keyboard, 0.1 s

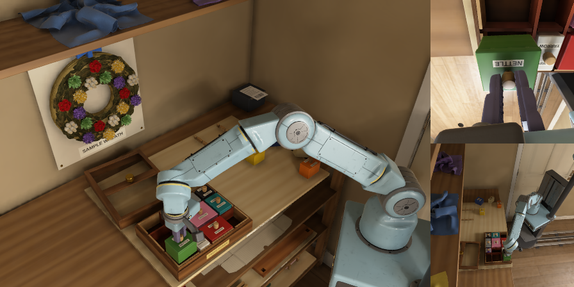R -102 876 728, 0 100 1, 59 -1 81, 14. Camera 1015, 0 60 80, 100 0 0

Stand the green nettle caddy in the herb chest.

> d1 f4 e1 x14
